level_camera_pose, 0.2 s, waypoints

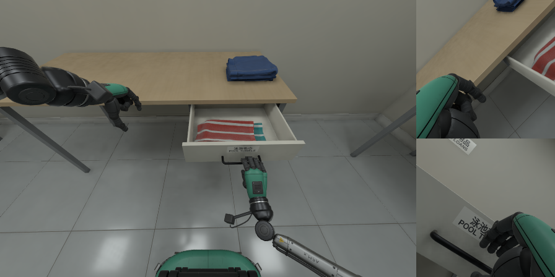R 144 496 285, -3 54 84, -1 -84 54, 35, tips 15 22 124, 21 72 125, 4 72 125, -12 72 122, -27 75 109. L -234 274 330, 3 99 14, -23 14 -96, 47, tips 15 -5 125, 15 -89 126, 6 -44 74, -10 -40 66, -21 -39 59. Base. Head 0 35. Camera 1197, 0 75 66, 100 0 0
R536624321497554584499416554035t500500500i500500500m500500500r500500500l500500500 L442569333503599514477514404047t500500500i500500500m500500500r500500500l500500500 B500500500 E500500

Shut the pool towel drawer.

R536625322497554584499416554030t501505500i500497500m500499500r500499500l500498500 L442569333503599514477514404046r500499500
